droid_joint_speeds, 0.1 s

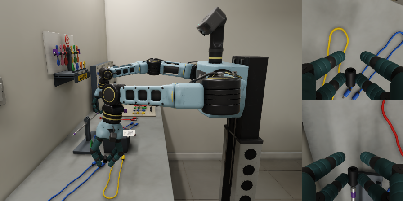R joints 99 25 -107 56 -83 73 36, 656 -204 120, 21 -1 -98, -97 9 -21, 20, tips 19 -17 131, 19 18 131, -19 14 133, -19 -13 133. L joints 108 71 -111 101 -93 76 45, 510 372 120, 20 5 -98, 95 25 21, 19, tips 19 18 131, 19 -18 131, -19 -17 133, -19 10 132. Torso joints 694. Base. Camera 365 990 470, -1 -97 -24, -100 1 0

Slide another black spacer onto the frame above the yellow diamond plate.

[-0.01, -0.07, 0.01, -0.07, 0.01, 0.01, 0.00, 0.83, 0.000, 0.000, 0.000, 0.000, 0.000, 0.000, 0.000, 0.000, 0.000, 0.000, 0.000, 0.000, 0.00, 0.00, 0.00, 0.00, 0.00, 0.00, 0.00, 0.83, 0.000, 0.000, 0.000, 0.000, 0.000, 0.000, 0.000, 0.000, 0.000, 0.000, 0.000, 0.000, 0.000, 0.000, 0.000, 0.00]
